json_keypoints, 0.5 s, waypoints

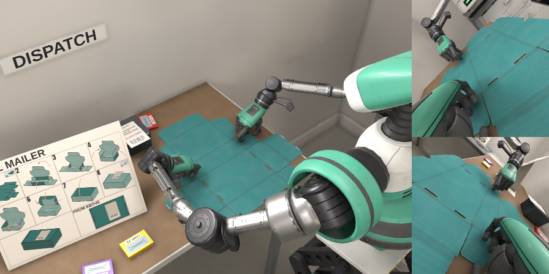R 539 -99 -2, 1 9 -100, 3 100 9, 27, tips 16 17 107, 16 75 108, 6 43 74, -10 40 66, -22 39 60. L 530 206 -1, 9 -9 -99, 4 100 -9, 28, tips 16 -17 107, 16 -75 108, 6 -44 74, -10 -41 66, -21 -39 60. Base. Camera -246 799 1137, 54 -48 -69, -65 -76 1
{"right": {"points": [538.2, -109.5, 118.0, 538.7, -122.2, -3.6, 540.1, -75.5, 0.6], "thumb": [16.2, 17.4, 106.7], "index": [16.2, 75.1, 107.6], "middle": [6.1, 43.4, 74.0], "ring": [-9.8, 40.5, 66.2], "little": [-21.6, 39.3, 59.6]}, "left": {"points": [519.2, 217.1, 117.8, 530.8, 229.6, -3.4, 528.9, 182.3, 0.9], "thumb": [16.2, -17.0, 106.8], "index": [16.3, -75.3, 107.6], "middle": [6.1, -43.7, 74.3], "ring": [-9.6, -40.6, 65.8], "little": [-21.3, -39.3, 59.9]}, "base": [0.0, 0.0, 0.000]}

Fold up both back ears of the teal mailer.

{"right": {"points": [548.2, -148.3, 117.4, 548.3, -158.6, -4.1, 550.0, -115.2, 0.1], "thumb": [16.2, 22.0, 105.6], "index": [16.2, 75.3, 107.6], "middle": [6.0, 43.4, 74.1], "ring": [-9.9, 39.9, 66.2], "little": [-21.1, 38.7, 60.1]}, "left": {"points": [529.8, 174.2, 117.5, 534.2, 185.2, -4.0, 533.2, 140.7, 0.2], "thumb": [15.4, -20.9, 105.8], "index": [16.1, -74.2, 107.1], "middle": [6.0, -43.1, 74.7], "ring": [-9.7, -39.9, 65.9], "little": [-21.5, -38.7, 60.0]}}
